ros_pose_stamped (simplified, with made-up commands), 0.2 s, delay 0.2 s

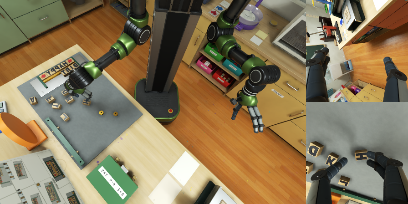R 301 -518 72, 0 -1 -100, 22 97 -1, 45, tips 0 -32 145, 12 31 147, -12 31 147. L 495 295 251, 77 14 -62, -61 -9 -78, 126, tips 0 75 145, 12 -74 147, -12 -74 147. Base. Camera 679 -203 869, -41 10 -91, 2 99 10
right_pose: {position: {x: 0.3009, y: -0.5184, z: 0.0718}, orientation: {x: -0.112, y: -0.994, z: 0.004, w: 0.001}}
right_gripper: {position: 0.0454}
right_thumb: {thumb_x: 0.0000, thumb_y: -0.0318, thumb_z: 0.1453}
right_index: {index_x: 0.0115, index_y: 0.0307, index_z: 0.1468}
right_middle: {middle_x: -0.0115, middle_y: 0.0308, middle_z: 0.1468}
left_pose: {position: {x: 0.4954, y: 0.2953, z: 0.2510}, orientation: {x: -0.686, y: 0.583, z: -0.278, w: 0.336}}
left_gripper: {position: 0.1261}
left_thumb: {thumb_x: 0.0000, thumb_y: 0.0752, thumb_z: 0.1454}
left_index: {index_x: 0.0115, index_y: -0.0740, index_z: 0.1466}
left_middle: {middle_x: -0.0115, middle_y: -0.0740, middle_z: 0.1466}
base: {forward: 0.0000, left: 0.0000, turn_left: 0.000}

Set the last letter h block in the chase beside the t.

right_pose: {position: {x: 0.3137, y: -0.5082, z: 0.0701}, orientation: {x: -0.092, y: -0.996, z: 0.002, w: -0.001}}
right_gripper: {position: 0.0459}
right_thumb: {thumb_x: 0.0000, thumb_y: -0.0319, thumb_z: 0.1453}
right_index: {index_x: 0.0115, index_y: 0.0311, index_z: 0.1467}
right_middle: {middle_x: -0.0115, middle_y: 0.0312, middle_z: 0.1467}
left_pose: {position: {x: 0.4953, y: 0.2951, z: 0.2511}, orientation: {x: -0.686, y: 0.583, z: -0.278, w: 0.335}}
left_index: {index_x: 0.0115, index_y: -0.0741, index_z: 0.1465}
left_middle: {middle_x: -0.0115, middle_y: -0.0741, middle_z: 0.1465}
base: {forward: -0.0001, left: -0.0001, turn_left: 0.000}
